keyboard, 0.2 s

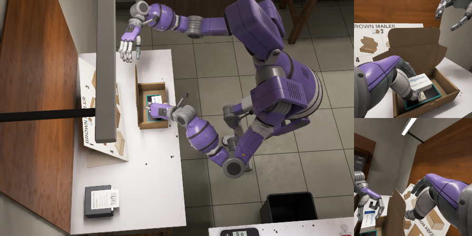R -153 1342 931, 6 71 -70, -44 -62 -65, 52, tips 15 13 124, 21 80 125, 4 80 125, -12 81 122. L -49 1500 779, -11 82 56, 99 11 3, 41, tips 15 -18 124, 23 -75 126, 6 -73 125, -10 -43 56. Base. Camera 1614, 2 90 43, 100 -3 0

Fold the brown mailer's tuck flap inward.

L> a9 f5 w29 e5 x15
